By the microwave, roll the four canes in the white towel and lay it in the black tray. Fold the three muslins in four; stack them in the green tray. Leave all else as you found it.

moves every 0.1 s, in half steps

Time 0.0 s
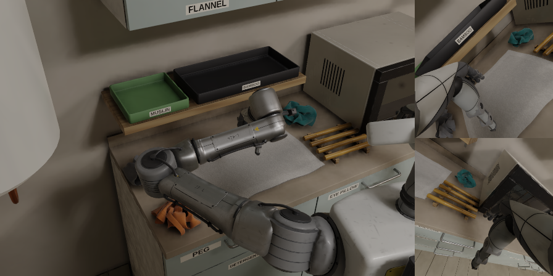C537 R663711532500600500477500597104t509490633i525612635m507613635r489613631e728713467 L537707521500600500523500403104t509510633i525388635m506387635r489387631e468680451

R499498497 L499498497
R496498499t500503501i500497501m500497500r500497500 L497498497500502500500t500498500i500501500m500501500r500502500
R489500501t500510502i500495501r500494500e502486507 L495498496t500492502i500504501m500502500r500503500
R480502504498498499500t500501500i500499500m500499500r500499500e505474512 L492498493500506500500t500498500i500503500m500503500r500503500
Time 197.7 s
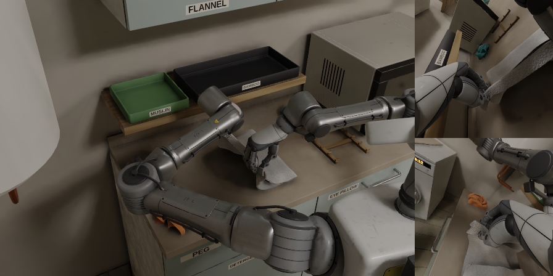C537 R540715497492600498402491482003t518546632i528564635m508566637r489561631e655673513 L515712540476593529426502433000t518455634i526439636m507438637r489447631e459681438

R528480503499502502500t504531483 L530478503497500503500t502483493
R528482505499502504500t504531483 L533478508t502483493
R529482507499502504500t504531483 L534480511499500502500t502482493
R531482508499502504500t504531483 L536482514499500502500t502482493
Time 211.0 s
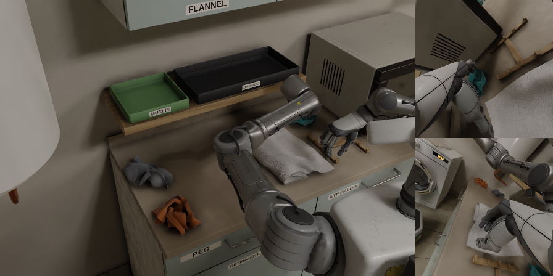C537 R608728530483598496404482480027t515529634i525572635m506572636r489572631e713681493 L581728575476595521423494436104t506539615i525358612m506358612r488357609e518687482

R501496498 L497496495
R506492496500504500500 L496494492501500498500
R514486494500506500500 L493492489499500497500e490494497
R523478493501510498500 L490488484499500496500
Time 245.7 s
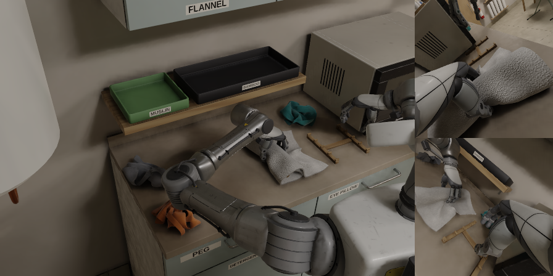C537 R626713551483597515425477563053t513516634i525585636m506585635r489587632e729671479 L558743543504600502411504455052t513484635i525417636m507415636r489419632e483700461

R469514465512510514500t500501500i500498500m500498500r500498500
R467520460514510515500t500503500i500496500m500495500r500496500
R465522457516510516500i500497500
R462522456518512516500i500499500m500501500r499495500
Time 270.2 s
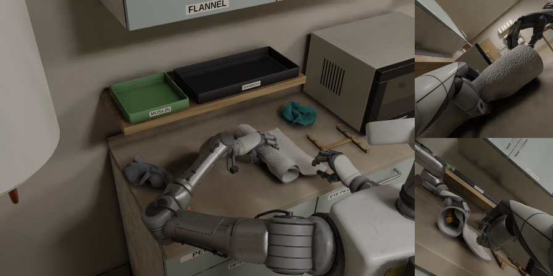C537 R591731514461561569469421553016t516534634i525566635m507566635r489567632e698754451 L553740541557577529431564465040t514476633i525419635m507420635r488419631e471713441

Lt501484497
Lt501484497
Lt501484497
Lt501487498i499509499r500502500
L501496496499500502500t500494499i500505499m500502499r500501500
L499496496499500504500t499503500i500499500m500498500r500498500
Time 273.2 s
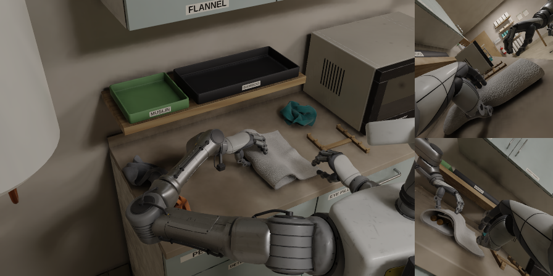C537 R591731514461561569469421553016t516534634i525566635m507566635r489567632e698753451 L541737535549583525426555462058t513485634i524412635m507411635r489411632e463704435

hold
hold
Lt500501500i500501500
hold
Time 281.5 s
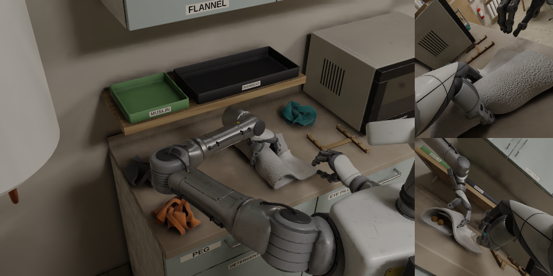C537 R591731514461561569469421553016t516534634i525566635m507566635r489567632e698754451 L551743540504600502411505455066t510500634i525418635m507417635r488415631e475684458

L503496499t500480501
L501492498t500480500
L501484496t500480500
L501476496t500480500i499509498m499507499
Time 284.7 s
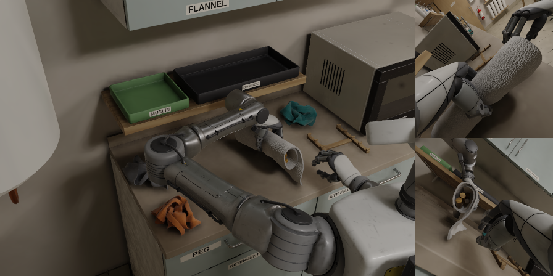C537 R591731514461561569469421553016t516534634i525566635m507566635r489567632e698754451 L552725537502600505411504455036t513482634i525430635m506429635r488426632e473674457

L504476489504500501500t502477496r501505499
L504476489504500501500t502477496r500506498
L503476490503500503500t502476496r500508497
L503476490503500503500t502476496m499507498r500506498
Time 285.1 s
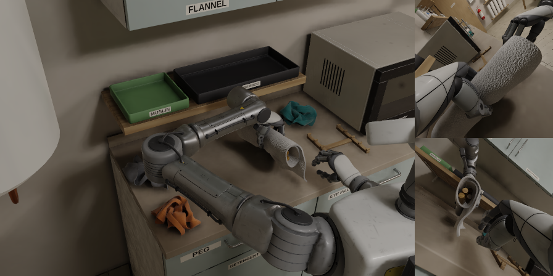C537 R591731514461561569469421553016t516534634i525566635m507566635r489567632e698754451 L553721536501600508411504455036t513482634i525431635m507430635r488426632e472671456

L503476490504500501500t502476495
L505478491504500501500t502476495
L505480491504500501500t502476495i499510497r500505498
L503484490503500503500t502476495
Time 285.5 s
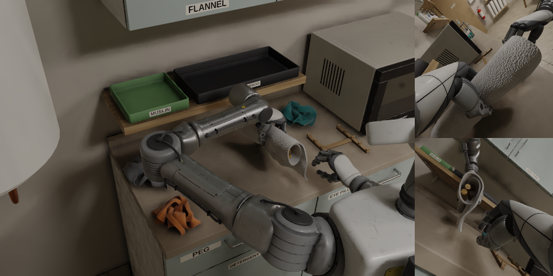C537 R591731514461561569469421553016t516534634i525566635m507566635r489567632e698754451 L553718534500599510411505455035t513482634i525431635m506430635r488426632e471669455

L502486492t502476495
L502488494t502476495r500504499
L501490496t502476495e500494500
L501494496502500501500t502476495e500496500
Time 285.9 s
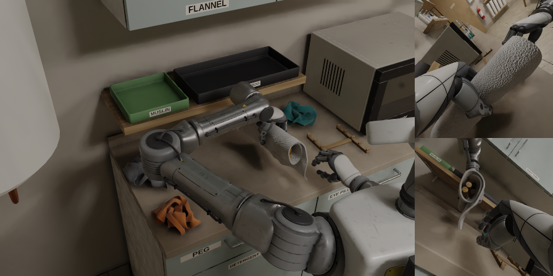C537 R591731514461561569469421553016t516534634i525566635m507566635r489567632e698753451 L554715534499599511411504455035t513482634i525431635m506430635r488426632e471668454

Lt502476495e503496503
Lt502476495
Lt502476495
Lt502476495
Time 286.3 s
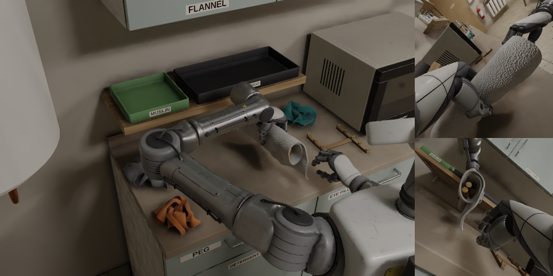C537 R591731514461561569469421553016t516534634i525566635m507566635r489567632e698754451 L554716534499599512411504455035t513482634i525431635m506430635r488426632e471667454

Lt502476495
Lt502476495
Lt502476495
Lt502476495
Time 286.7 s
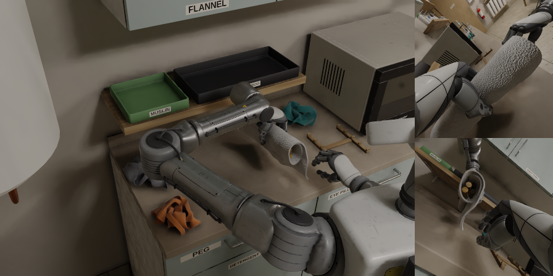C537 R591731514461561569469421553016t516534634i525566635m507566635r489567632e698754451 L554716534499599512411504455035t513482634i525431635m506430635r488426632e471667454

Lt502476495
Lt502476495
Lt502476495
Lt502476495
Lt502476495
Lt502476495
Lt502476495
Lt502476495
Lt502476495
Lt502476495
Lt502476495
Ri500501500r500501500 Lt502476495
R503498499 L501496498500498500500t502476495
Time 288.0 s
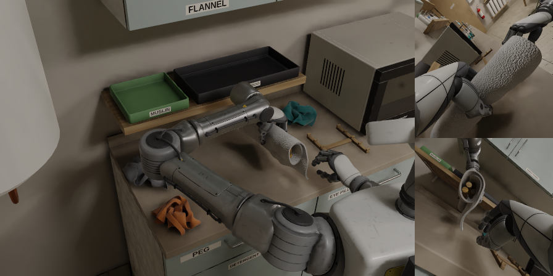C537 R591731514461561569469421553016t516534634i525566635m507566635r489567632e698754451 L554716534499599512411504455035t513482634i525431635m506430635r488426632e471667454

R506496502i500501500m500501500 L501496496t502476495
R513494506498500499500t500499500i500501500r500501500 L502496494500496500500t502476495
R518490508496498499500 L502494492501492498500t502476495
R524488512496498499500t500498500i500502500m500502500r500501500 L504492493501488498500t502476495
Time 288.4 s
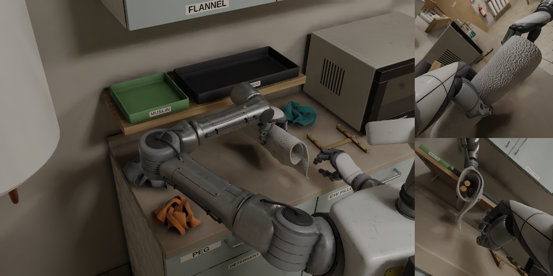C537 R593731516461562568469422554018t516534634i525567635m507567635r489568632e701752452 L554715533499599511413505452035t513482634i525431635m506430635r488426632e470667454

R529486515496500499500t500499500i500501500m500501500 L505492491502486501500t502476495
R536486520495500496500t500498500i500502500m500502500r500502500 L507492492502484501500t502476495
R539482523495498496500t500499500i500501500m500501500r500501500e543458522 L507490490501484498500t502476495
R540482525495498496500t500498500i500502500m500502500r500502500e545454523 L506488489501482498500t502476495
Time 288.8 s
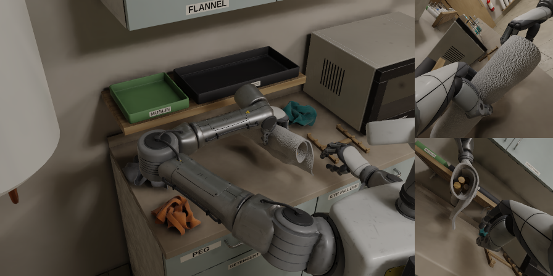C537 R600728520461565565467424556021t515532634i525569635m507569635r489570632e708745455 L555714532499599512418506443035t513482634i525431635m506430635r488426632e469667453

R540480525495500496500t500499500i500501500m500501500r500501500e546454521 L506488489503480499500t502476495
R543480524495500496500t500498500i500502500m500502500r500502500 L506488489503478499500t502476495
R542480526495498496500t500499500i500501500m500501500r500501500 L506488489503478499500t502476495
R540482525495498496500t500498500i500502500m500502500r500502500 L507488490501476498500t502476495
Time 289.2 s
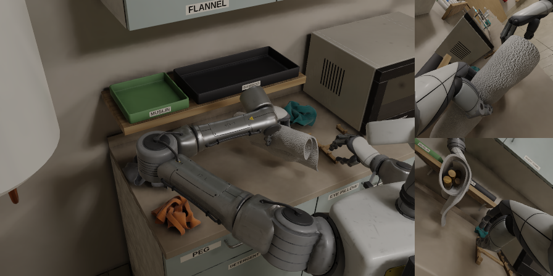C537 R608725525463569562465427559024t515531634i525571635m507571635r489571632e718735458 L556712530498599513427507432035t513482634i525431635m506430635r488426632e469668452

R538482525495500496500t500499500i500501500m500501500r500501500 L507488492501476498500t502476495
R534482524495500496500t500498500i500502500m500502500r500502500 L505486491503478499500t502476495
R531482522495500496500t500499500i500501500m500501500r500501500 L505486491503478499500t502476495
R527486519495500496500t500498500i500502500m500502500r500502500 L504486493503478499500t502476495
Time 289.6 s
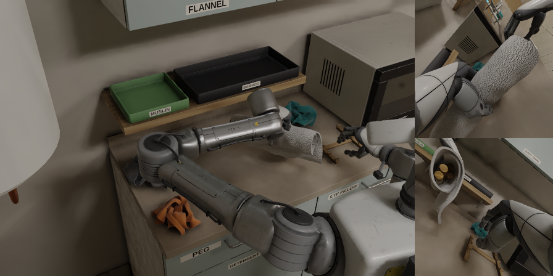C537 R616721531464572559462431562028t515529634i525573635m507573635r489573632e725726460 L557710529497599514441509420035t513482634i525431635m506430635r488427632e469669453

R522488517t500499500i500501500m499500500r500500499e520462509 L504486495503478499500t502476495
R514490515496500499500t500498500i500501500m500501500r500501500e513470511 L503484497503480499500t502476495
R510490514t500499500e505478512 L501482496503480499500t502476495
R508492515499500497500t500499500i500501500m500502500r500502500 L501482498503478499500t502476495
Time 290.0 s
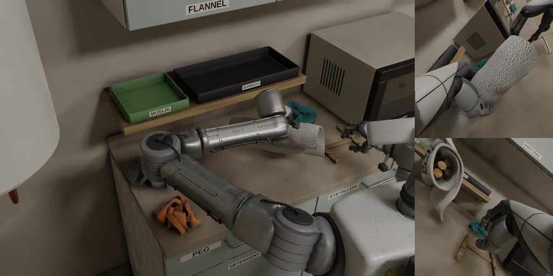C537 R619720535465574556461433563030t515527634i525574635m506574635r489574631e728719461 L558708529496599515452511413035t513482634i525430635m506430635r488427632e471669454

R506492514499502497500m500501500r500501500 L501480498504478499500t502476495r500504499
R505492516496502499500t500498500i500502500m500502500r500502500 L503478499504478499500t502476495e515486513
R503492518496502499500t500499500i500501500m500501500r500501500 L503476499504476499500t502476495e514486515
R502492520t500498500i500502500m500502500r500502500 L502474501503476499500t502476495
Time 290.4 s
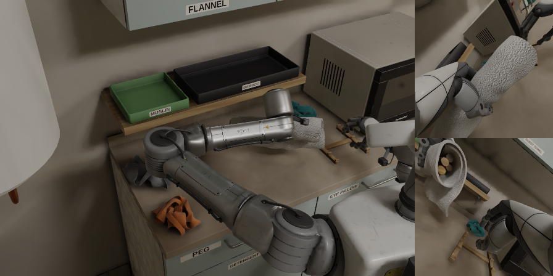C537 R621719538466576555461435565033t515526634i525575635m507575635r489576631e729716464 L558704529495598517467514407035t513482634i525430635m506430635r488427632e473667457

R502490521499502497500t500499500i500501500m500501500r500501500 L502472501504476499500t502476495
R502494521497502497500t500498500i500502500m500501500r500501500 L502476501504476501500t502476495
R499492523t500499500i500501500 L502472501504476501500t502476495
R499492523498502499500t500498500i500501500m500501500r500501500 L502472501504476499500t502476495
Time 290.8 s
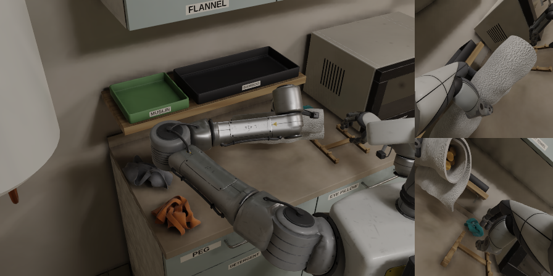C537 R621717544468578554460437567036t514525634i525577635m507577635r489577631e728713467 L559698530492598518486517402035t513482634i525431635m506430635r488427632e477665461

R499494523498502499500t500499500 L502470501506476500500t502476495
R497492522499502497500t500498500i500501500m500502500r500502500 L502472501506478500500t502476496m500507498
R497494522497504497500t500499500m500501500r500501500 L500472500504478501500t502476496
R497494522t500498500i500502500m500502500r500502500 L500472500504480501500t502476495
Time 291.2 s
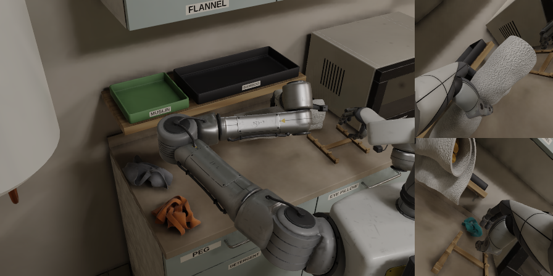C537 R621717550470579553461439569039t514523634i525578635m507578635r489579631e726711471 L559693531489597520502521402035t513482634i525431635m506431635r488428632e481662464

R495494522498502499500t500499500i500501500m500501500r500501500 L499472502504480501500t502475495i498511498
R495492522498502499500t500498500i500502500m500502500r500502500 L499472502506482502500t502475495m500507498
R495494522498504499500t500499500i500501500m499500500r500501500 L502472501506484502500t502475495
R496494520t500498500i500502500m500501500r500501500 L499474502504486501500t502475495i499512497
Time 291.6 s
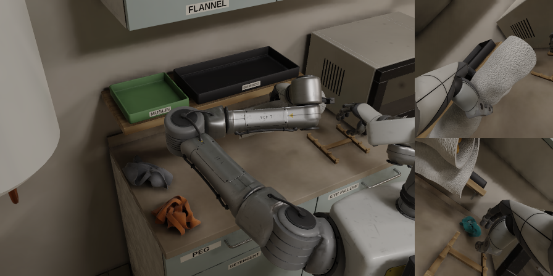C537 R620716555471580552462440571042t514522634i525580635m507580635r489581631e723710475 L559688532486596522514524404034t513482634i525431635m506431635r488428632e486659467

R496494518499502497500t500499500i500501500 L499474504504486499500t502475495m500507498
R497494516499502497500t500499500i500501500m500502500r500501500e490486518 L496474507504486499500t502475495e515482507
R495494515m500501500 L494472511506486502500t502475495
R496496513498502499500t500498500i500501500m500502500r500502500 L491470514506488502500t502475495i498511497
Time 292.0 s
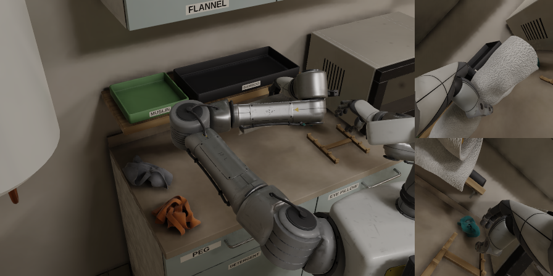C537 R620716559473581552462442572044t514521634i525581635m506581635r489581631e722708478 L558683534483596524524527407034t513482634i526432635m506432636r488428632e489655469

R496494511t500499500m501500500r500501500 L493470517506488502500t502476495e515476505
R497494510500502500500t500498500i500502500m500501500r500502500 L490470518506488502500t502476495e514470502
R498496508t500499500i500501500r500501500 L490470518506488502500t502477495e517478505
R496496505t500498500i500502500m500502500r500502500 L490470518506488502500t502477495i499510497e514474502
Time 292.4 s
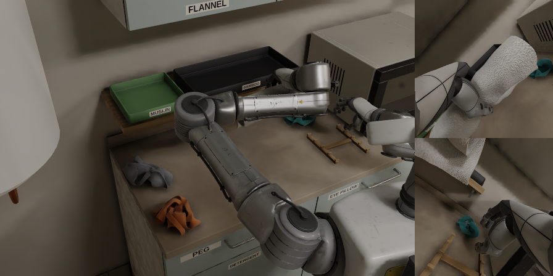C537 R619715561473582551463442573047t513519634i525583635m507582635r488583631e720708479 L557677538480594526531531410034t513482634i525432635m506432636r488428632e492650470

R497498503 L489470520506490502500t502477495e515462499
Rm500501500 L489470522506490502500t502476495e513464498
L489472520504490501500t502475495i498511497e516478503
L490476518504492501500t502474495m500507497e513488504
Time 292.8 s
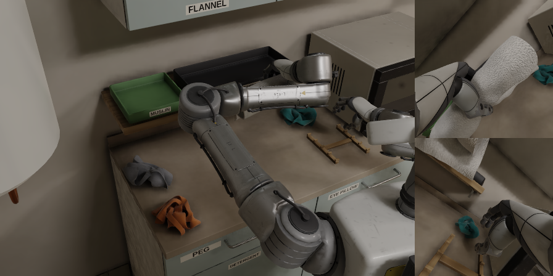C537 R619715562473581552463442573050t513518634i525584635m507584635r488584631e720708480 L555672543476593527537534414033t513482634i525432635m506432636r488428631e495643470

L491478516504492501500t502474495e511492504
L491480514504494501500t502474495e511492504
L493484510504494501500t502474495
L493486508t502474495
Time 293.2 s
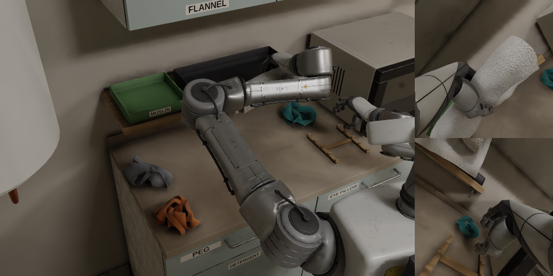C537 R619715562473581552463442573050t513518634i525584635m507584635r488584631e720708480 L553668547474592528541537417033t513482634i525432635m506432635r488428631e497641470

L494490504502498501500t502474495
Lt502474495
Lt502474495
Lt502474495
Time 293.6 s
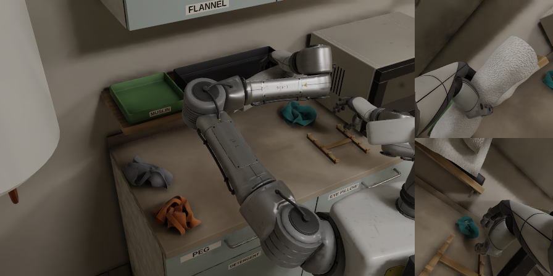C537 R619715562473581552463442573050t513518634i525584635m507584635r488584631e720708480 L552667548474592529542538417033t513482634i525432635m506432635r488428631e497641470

Lt502474495
Lt502474495
Lt502474495
Lt502474495
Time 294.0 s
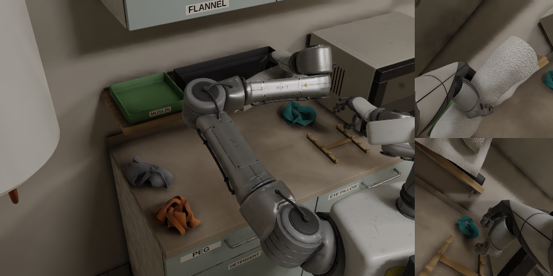C537 R619715562473581552463442573050t513518634i525584635m507584635r488584631e720708480 L552667548474592529542538417033t513482634i525432635m506432635r488428631e497641470

R497496497 L495496496t502474495
Lt502474495
Lt502474495
Lt502474495
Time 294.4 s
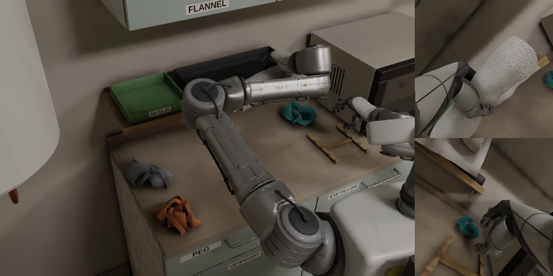C537 R619715562473581552463442573050t513518634i525584635m507584635r488584631e720708480 L552667548474592529542538417033t513482634i525432635m506432635r488428631e497641470

R499498496 L499498496t502474495
Lt502474495
Lt502474495
Lt502474495
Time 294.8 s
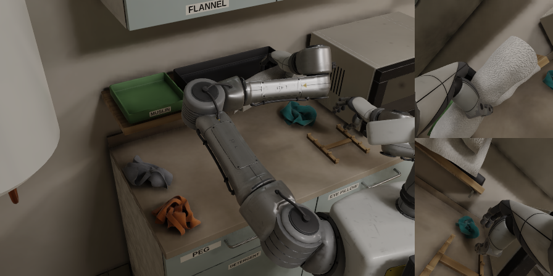C537 R619715562473581552463442573050t513518634i525584635m507584635r488584631e720708480 L552668548474592529542538417033t513482634i525432635m506432635r488428631e497641470

Lt502474495
Lt502474495
Lt502474495
L496496499t502474495
